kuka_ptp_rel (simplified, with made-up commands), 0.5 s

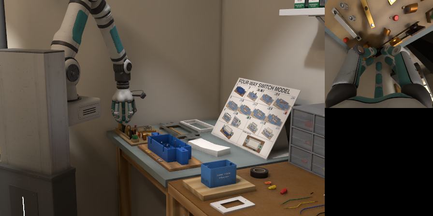R joints -1 21 129 0 30 -144, 462 8 67, 0 0 -100, -82 58 0, 31, tips 0 -22 147, 21 -7 147, 14 20 147, -14 20 147, -21 -7 146. Torso joints 777. Base. Camera -1103 -1153 521, 84 51 -20, 52 -86 -1

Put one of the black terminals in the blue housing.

PTP_REL {A1 -0.09, A2 3.19, A3 -0.07, A4 0.00, A5 -3.13, A6 0.09}
GRIP(29.2)
